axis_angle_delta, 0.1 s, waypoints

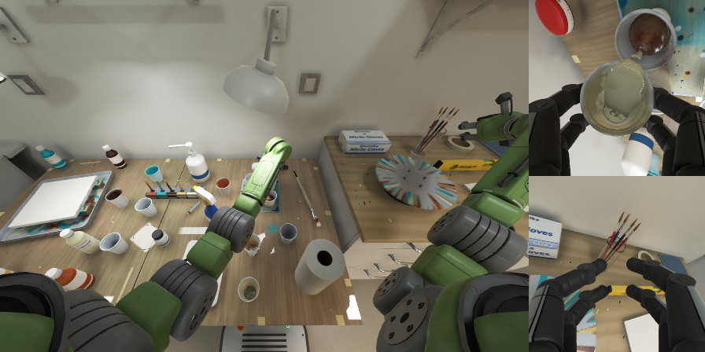R 626 -703 421, 79 -36 -50, -10 -88 47, 22, tips 18 -19 146, 18 19 146, -18 19 146, -18 -19 146. L 717 10 140, 49 25 -83, -85 33 -40, 46, tips 19 31 146, 18 -31 147, -18 -29 146, -18 29 147. Base. Head 0 48. Camera 113 -4 751, 67 0 -75, 0 -100 0

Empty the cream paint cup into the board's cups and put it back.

right position: 0.0 0.0 0.0; rotation: 0.67 -0.08 -0.73 0.1; gripper: 2.1; thumb: 0.0 0.0 0.0; index: 0.0 0.0 0.0; middle: 0.0 0.0 0.0; ring: 0.0 0.0 0.0
left position: 0.3 0.5 0.8; rotation: -0.87 0.48 0.00 15.0; gripper: 3.2; thumb: 0.0 -0.4 -0.1; index: 0.0 0.7 -0.1; middle: 0.0 0.6 -0.1; ring: 0.0 -0.6 -0.1
base: 0.0 0.1 0.0
head: 0.2 -0.1
